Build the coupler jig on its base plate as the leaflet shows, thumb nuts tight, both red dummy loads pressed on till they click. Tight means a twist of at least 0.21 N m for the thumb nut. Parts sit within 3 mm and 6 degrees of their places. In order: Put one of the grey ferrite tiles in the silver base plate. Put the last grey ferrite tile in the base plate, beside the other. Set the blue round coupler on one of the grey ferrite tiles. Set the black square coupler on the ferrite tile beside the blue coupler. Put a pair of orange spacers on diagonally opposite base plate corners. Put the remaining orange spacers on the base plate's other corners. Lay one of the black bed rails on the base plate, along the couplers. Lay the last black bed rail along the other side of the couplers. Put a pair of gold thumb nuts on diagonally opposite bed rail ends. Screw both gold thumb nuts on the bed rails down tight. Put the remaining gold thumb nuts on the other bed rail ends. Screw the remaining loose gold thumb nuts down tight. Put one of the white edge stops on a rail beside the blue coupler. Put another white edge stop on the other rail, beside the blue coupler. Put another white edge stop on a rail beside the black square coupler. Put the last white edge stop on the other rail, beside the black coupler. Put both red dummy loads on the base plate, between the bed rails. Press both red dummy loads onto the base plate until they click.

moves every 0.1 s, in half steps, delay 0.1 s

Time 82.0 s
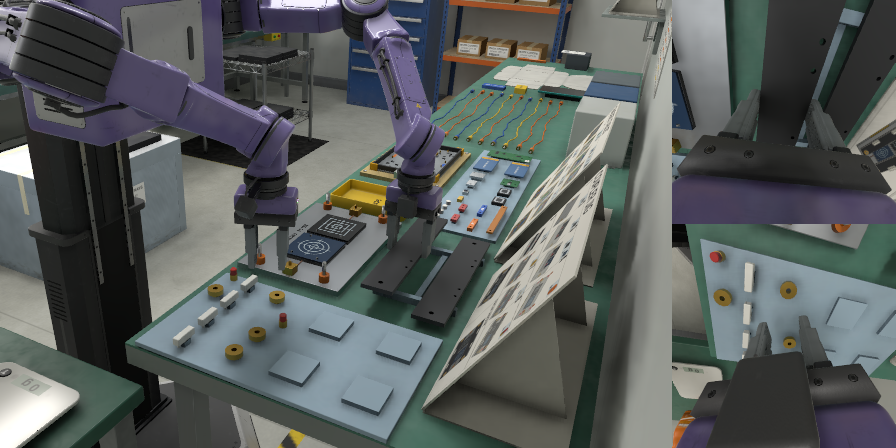C526 R476625468500600500600500494037e432531409 L538635509501600500590499456058e515533577

L401478563e491462569
L394490565e489470568
L404500558e491482552
L422508546
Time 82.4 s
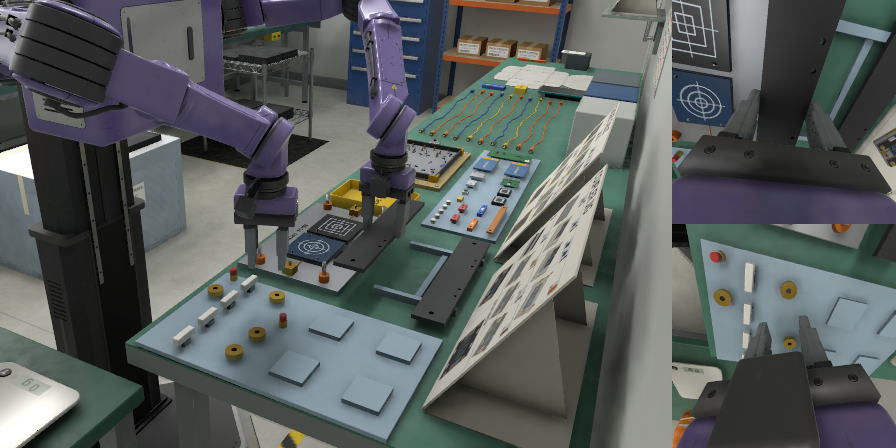C526 R476625468500600500600500494037e432531409 L524631518501600500590499456058e514527587

L451512529
L471512517
hold
L495504504
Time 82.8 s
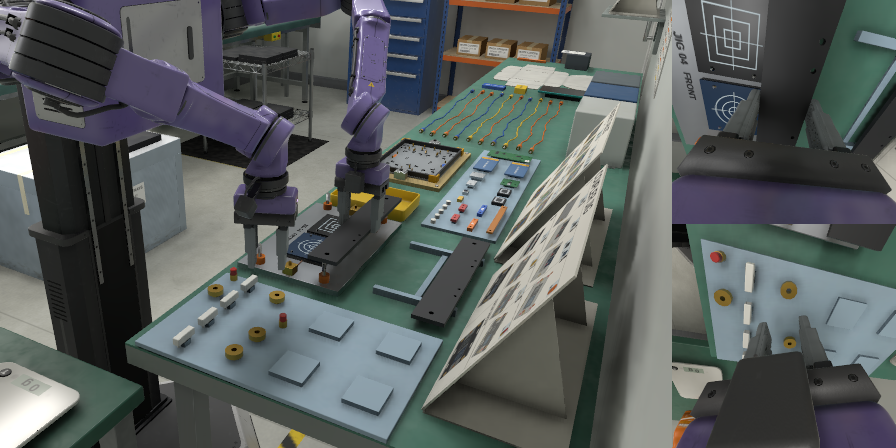C526 R476625468500600500600500494037e432531409 L516632523501600500590499456058e513527590

hold
hold
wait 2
L499502497
L499504497
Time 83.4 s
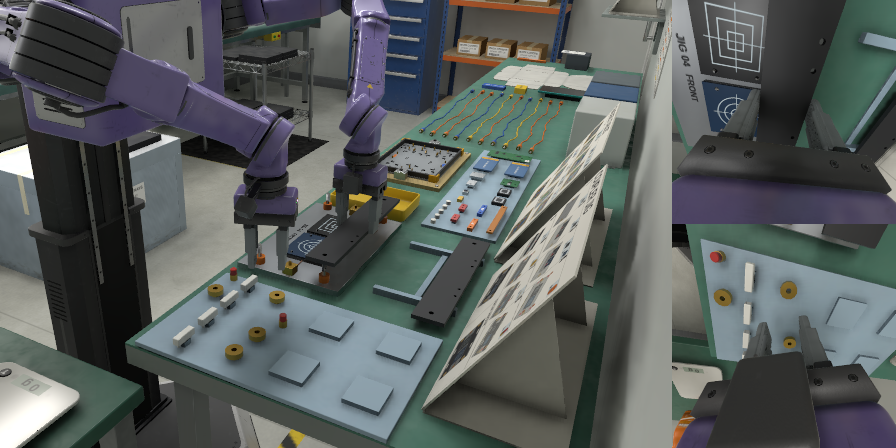C526 R476625468500600500600500494037e432531409 L516633523500600500590500456058e513527590

L499508497
L500510500
L500512500
L500512500
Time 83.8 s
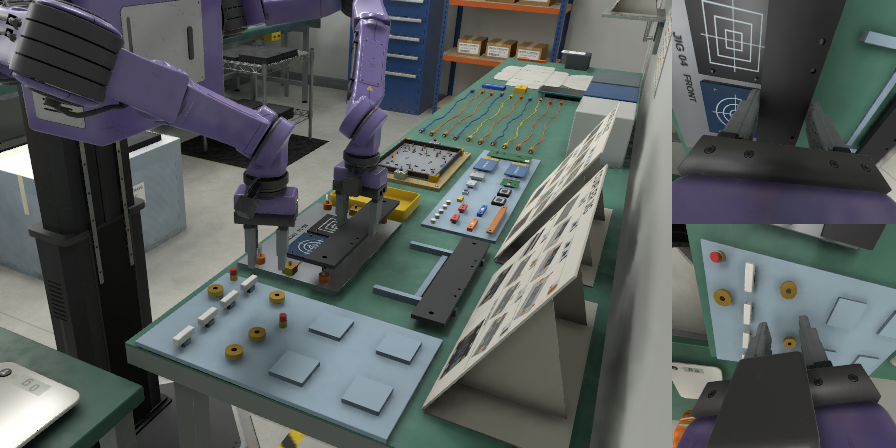C526 R476625468500600500600500494037e432531409 L516635523500600500590500456058e514528589

L500512500
L500512500
L499512502
L500512500
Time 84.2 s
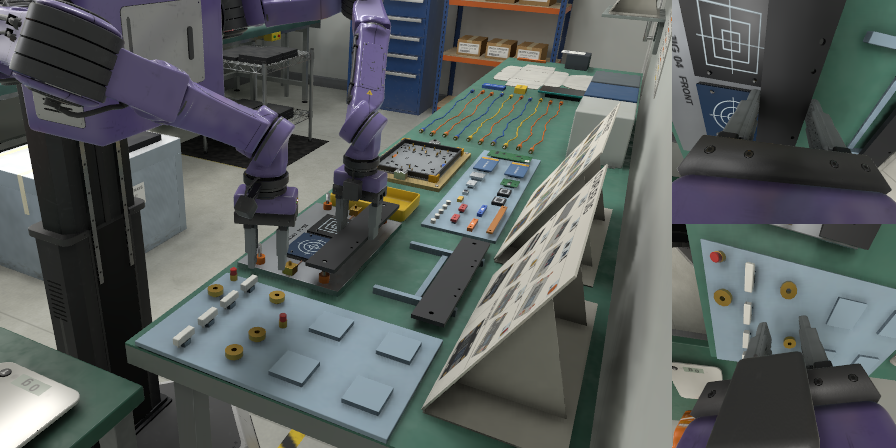C526 R476625468500600500600500494037e432531409 L516637523500600500590500456058e514529588

L500512500
L500512500
L500512500
L499512502
